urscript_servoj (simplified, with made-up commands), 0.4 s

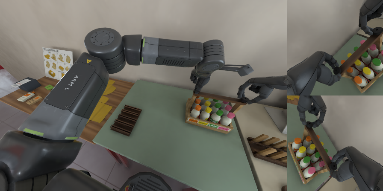R joints 103 61 -86 94 94 -65 3, 543 -289 196, -1 0 -100, 86 51 -1, 22, tips 14 28 124, 24 65 126, 6 66 125, -10 40 65, -21 39 59. L joints 115 5 -101 81 78 -69 70, 540 -90 198, 0 0 -100, -98 20 0, 22, tips 16 -28 125, 24 -65 126, 6 -66 126, -10 -40 66, -21 -39 59. Torso joints 269. Base. Camera 102 27 513, 67 27 -69, 35 -94 -2
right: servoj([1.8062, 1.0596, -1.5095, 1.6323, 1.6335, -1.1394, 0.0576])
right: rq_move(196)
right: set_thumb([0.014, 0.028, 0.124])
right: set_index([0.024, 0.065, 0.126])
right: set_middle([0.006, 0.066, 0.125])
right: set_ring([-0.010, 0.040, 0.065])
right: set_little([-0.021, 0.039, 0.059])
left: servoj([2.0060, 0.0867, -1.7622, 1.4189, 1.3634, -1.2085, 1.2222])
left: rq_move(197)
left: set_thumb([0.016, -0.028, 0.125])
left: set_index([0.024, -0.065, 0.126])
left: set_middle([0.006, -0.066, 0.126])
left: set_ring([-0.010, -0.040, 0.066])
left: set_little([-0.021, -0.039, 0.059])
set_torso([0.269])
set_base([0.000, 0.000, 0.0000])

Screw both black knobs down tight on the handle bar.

right: servoj([1.8784, 0.9816, -1.5918, 1.7956, 1.1864, -1.3966, 1.0587])
right: rq_move(238)
right: set_thumb([0.016, 0.035, 0.123])
right: set_index([0.023, 0.061, 0.125])
right: set_middle([0.006, 0.063, 0.124])
right: set_ring([-0.010, 0.040, 0.061])
right: set_little([-0.020, 0.040, 0.056])
left: servoj([1.8338, 0.2044, -1.5637, 1.3285, 1.6366, -1.0300, 0.2012])
left: rq_move(238)
left: set_thumb([0.015, -0.037, 0.123])
left: set_index([0.024, -0.062, 0.125])
left: set_middle([0.007, -0.063, 0.124])
left: set_ring([-0.010, -0.040, 0.061])
left: set_little([-0.021, -0.039, 0.056])
set_base([0.000, 0.000, 0.0001])
